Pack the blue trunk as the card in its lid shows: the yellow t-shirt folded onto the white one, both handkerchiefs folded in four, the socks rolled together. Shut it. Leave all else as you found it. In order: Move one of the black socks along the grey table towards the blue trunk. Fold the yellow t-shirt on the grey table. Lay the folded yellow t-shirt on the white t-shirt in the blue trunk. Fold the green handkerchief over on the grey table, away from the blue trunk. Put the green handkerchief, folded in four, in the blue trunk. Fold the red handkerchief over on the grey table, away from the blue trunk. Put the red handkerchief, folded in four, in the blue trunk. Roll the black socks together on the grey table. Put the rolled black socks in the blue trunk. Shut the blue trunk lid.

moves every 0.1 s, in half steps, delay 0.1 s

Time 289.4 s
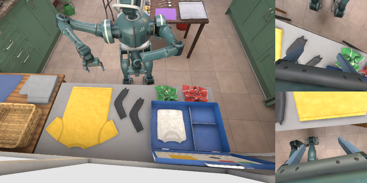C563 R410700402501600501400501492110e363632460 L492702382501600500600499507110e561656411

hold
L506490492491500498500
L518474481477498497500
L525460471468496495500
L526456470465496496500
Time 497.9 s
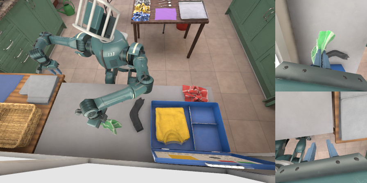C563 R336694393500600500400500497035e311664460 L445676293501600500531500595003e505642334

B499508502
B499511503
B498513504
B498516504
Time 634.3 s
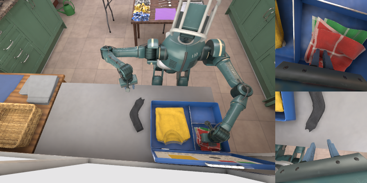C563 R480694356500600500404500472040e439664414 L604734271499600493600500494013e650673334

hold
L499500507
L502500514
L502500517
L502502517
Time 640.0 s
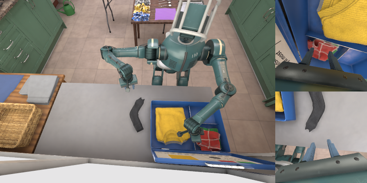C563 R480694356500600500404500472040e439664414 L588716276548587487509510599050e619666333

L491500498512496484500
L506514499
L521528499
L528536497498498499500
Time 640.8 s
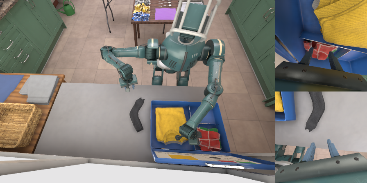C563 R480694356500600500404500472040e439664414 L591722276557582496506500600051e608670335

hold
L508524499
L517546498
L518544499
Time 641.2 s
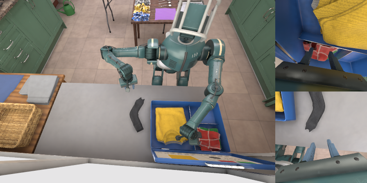C563 R480694356500600500404500472040e439664414 L592727276557582496506500600051e610672335

L513524500
L510516500
L508514499
L508510499
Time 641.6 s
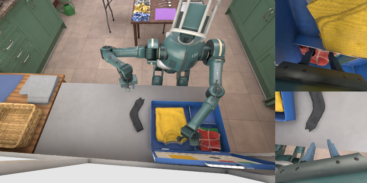C563 R480694356500600500404500472040e439664414 L595731276557582496507500600051e612674334

L510504500
L513502500
L511500499
L510500500
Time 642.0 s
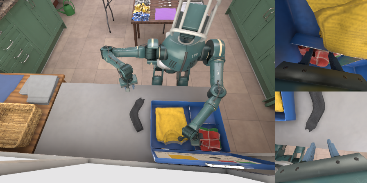C563 R480694356500600500404500472040e439664414 L597732275557582496507500600051e615675334

L510500500
hold
L503500500
L500500500500500500497
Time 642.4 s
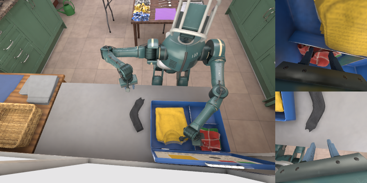C563 R480694356500600500404500472040e439664414 L598732275557582496507500600051e617675333

hold
hold
hold
L500500500500500500509
hold
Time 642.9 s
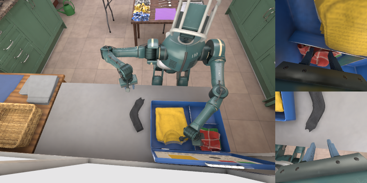C563 R480694356500600500404500472040e439664414 L599732275557582496506500600048e617675333

hold
hold
L500500500500500500508
hold
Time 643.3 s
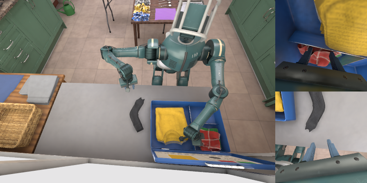C563 R480694356500600500404500472040e439664414 L598732275557582496506500600062e617675333

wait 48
L500500500500500500507
hold
hold
hold
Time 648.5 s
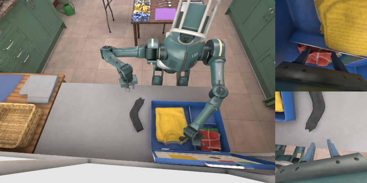C563 R480694356500600500404500472040e439664414 L598732275557582496506500600072e617675333

L502500501500500500507
hold
hold
hold
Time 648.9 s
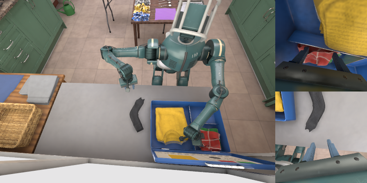C563 R480694356500600500404500472040e439664414 L599732276557582496507500600079e617675333

L501500498500500500507
hold
hold
hold
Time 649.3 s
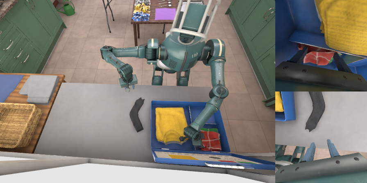C563 R480694356500600500404500472040e439664414 L599732275557582496506500600086e617674333

L500500500500500500508
hold
hold
hold
L500500500500500500507
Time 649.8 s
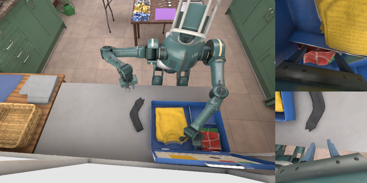C563 R480694356500600500404500472040e439664414 L599732275557582496506500600094e617674333

hold
hold
hold
L500500500500500500507
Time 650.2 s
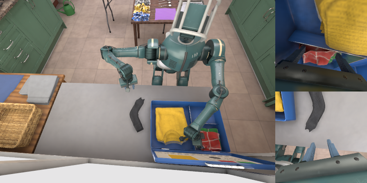C563 R480694356500600500404500472040e439664414 L599732275557582496506500600101e617674333

hold
hold
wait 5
L497500500500500500496
L492498501500500500492
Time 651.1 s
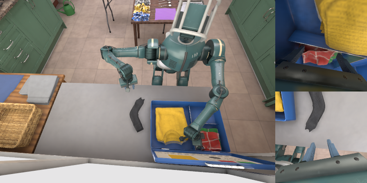C563 R480694356500600500404500472040e439664414 L599732275557582496506500600108e617674333

L487498500
L487498500
L487496500
L486494502
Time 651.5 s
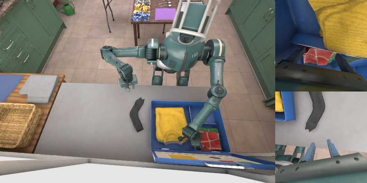C563 R480694356500600500404500472040e439664414 L596731276557582496506500600100e614674334

L484492501
L484492501
L487492500
L486490502
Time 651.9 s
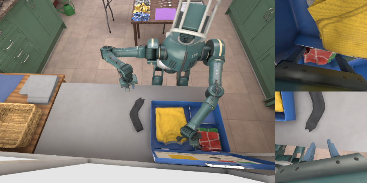C563 R480694356500600500404500472040e439664414 L593730276557582496506500600100e611674335

L482478504
L475464506
L472456506
L471456508500500503490
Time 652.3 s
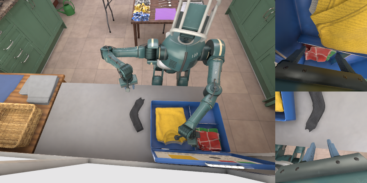C563 R480694356500600500404500472040e439664414 L589724277557582496506500600100e607672335

L457456522500500513500
L441454540502500524485
L433450550503500532500
L431450550503500535489e536454493
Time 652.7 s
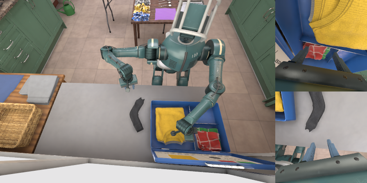C563 R480694356500600500404500472040e439664414 L577713284544590497507500600080e610665335

L431450550503500535500e528444497
L431450550504500534489
L431452550504500534500
L429452549504500534489
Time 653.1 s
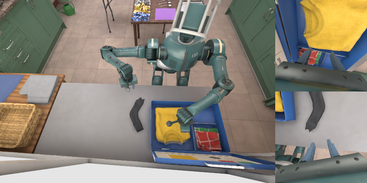C563 R480694356500600500404500472040e439664414 L565704292524597498507500600060e614657334

L429448549501500534500
L434450545503500532500
L458470528502500520500
L484490511
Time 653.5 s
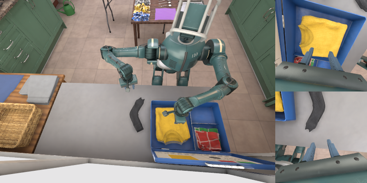C563 R480694356500600500404500472040e439664414 L551694302501600500507500600051e617654334

hold
hold
R505510496500492500500 L523500503500514500500
R511518493500482500500 L543502506500526500497
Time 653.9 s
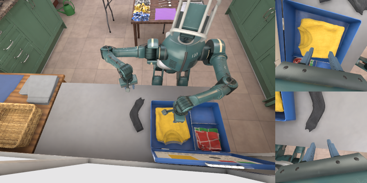C563 R480694356500600500404500472040e439664414 L550694302501600500507500600051e617653334

R515524491500476500500 L557502509500532500500
R516524489500476500503 L555502510500534500500
R515524491500478500500 L554500509500534500500
R515522491500478500500 L554500509503534500500
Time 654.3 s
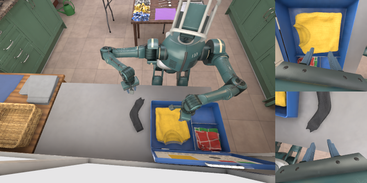C563 R483699354500600500410500457043e439664412 L561694304500600499531501595048e628654333

R515522491500478500500 L554500509503534500500e553494503
R515524491500478500500 L553500511500534500497e555482507
R515524491500478500500 L554500509500532500500
R515522491500478500500 L554500509500532500500
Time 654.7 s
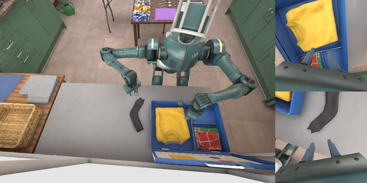C563 R486704352500600500418500443043e440663410 L573694306500600500553500585045e640653334

R515522491500478500500 L552500508501532498500
R515522491500478500500 L551500509501534498500
R515524491498478499500 L553500511500534500500
R515524491500478500500 L554500509500534500497
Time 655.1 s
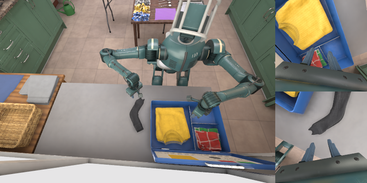C563 R489710350500600500430500429043e440663406 L585694308500600500574500567045e654655336

R515522491500478500500 L554500509500532500500
R515524491500478500503 L552502508500532500500e548496520
R515524491498478499500 L554502509500534500500e548494522
R515524491500478500500 L554500509500534500500
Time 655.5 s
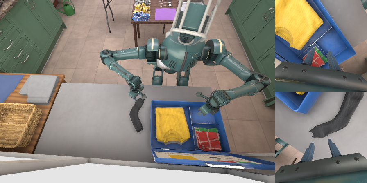C563 R492714348500600500440500420046e440663403 L595694309499600500586500550042e661655339

R515522491500478500500 L552500508501532498500
R512524491500480500500 L551500509501532498500
R509530492500486500500 L546500513500534500500
R506538495 L541500516500536500500
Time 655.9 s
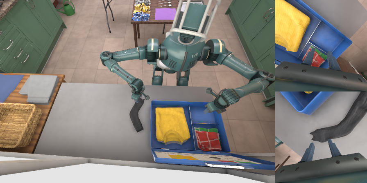C563 R495719346500600500453500412046e441663400 L606694311500600500596500528042e671656344

R504542495 L536500515500536500500
R504538495 L533500513500534500500
R502524497e502496494 L521500509500522500500
L509500505
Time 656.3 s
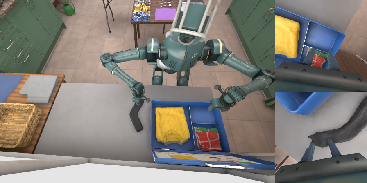C563 R496727345500600501454501411046e442664397 L614694314499600500600501503042e678658349

hold
hold
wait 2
R500510500
R498520499
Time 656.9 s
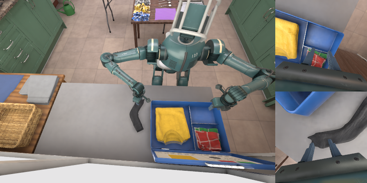C563 R496727345500600500454500411046e442664397 L614694315500600501600500502042e679658349

R497526498
R498524499
R500516500
R500506500
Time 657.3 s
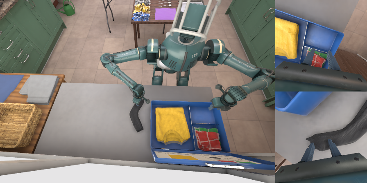C563 R495732345500600500454500411046e442665396 L614694314500600500600500502042e678658349

hold
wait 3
R500502500
R500506500
R500508500
